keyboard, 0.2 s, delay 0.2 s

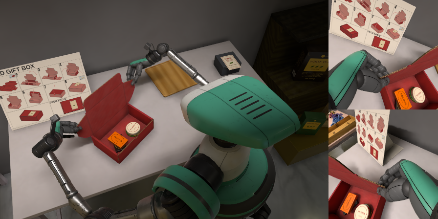R -147 979 940, -30 62 -73, -84 20 51, 0, tips 15 38 124, 21 52 124, 4 53 126, -12 53 122, -28 50 110. L -351 975 672, 64 61 47, 70 -20 -68, 0, tips 15 -39 124, 20 -53 125, 4 -54 125, -13 -55 121, -28 -50 109. Base. Camera 1174, 1 78 62, 100 -1 0

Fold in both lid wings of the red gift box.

R> d6 f1 s7 i2 e8 L> d9 f1 s4 k1 q8 j2
